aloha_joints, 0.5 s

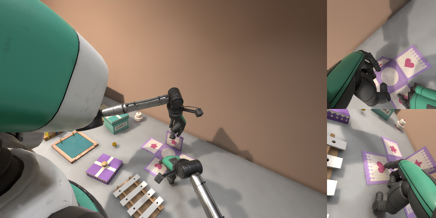R joints 32 36 -51 108 46 -55 -5, 439 -22 3, 3 6 -100, 56 82 7, 41, tips 17 24 106, 19 117 119, 6 44 75, -10 40 66, -22 40 59. L joints 70 12 -60 72 48 -94 47, 550 9 121, -40 2 -92, -92 2 40, 17, tips 17 -24 106, 17 -69 108, 6 -43 74, -10 -40 66, -21 -39 60. Torso joints 274. Base. Camera 53 -205 628, 73 42 -54, 53 -85 6
[1.224, 0.204, -1.054, 1.263, 0.833, -1.648, 0.825, 0.18, 0.017, -0.024, 0.106, 0.017, -0.069, 0.108, 0.006, -0.043, 0.074, -0.010, -0.040, 0.066, -0.021, -0.039, 0.060, 0.556, 0.620, -0.887, 1.879, 0.810, -0.962, -0.087, 0.42, 0.017, 0.024, 0.106, 0.019, 0.117, 0.119, 0.006, 0.044, 0.075, -0.010, 0.040, 0.066, -0.022, 0.040, 0.059, 0.274, 0.000, 0.000, 0.000]

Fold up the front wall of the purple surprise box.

[1.242, 0.147, -1.061, 1.193, 0.819, -1.632, 0.822, 0.18, 0.017, -0.025, 0.106, 0.017, -0.070, 0.108, 0.006, -0.044, 0.074, -0.010, -0.040, 0.066, -0.021, -0.039, 0.060, 0.573, 0.662, -0.860, 1.897, 0.868, -0.984, -0.109, 0.42, 0.017, 0.024, 0.106, 0.015, 0.116, 0.118, 0.006, 0.044, 0.074, -0.010, 0.040, 0.066, -0.021, 0.040, 0.059, 0.274, 0.000, 0.000, 0.000]
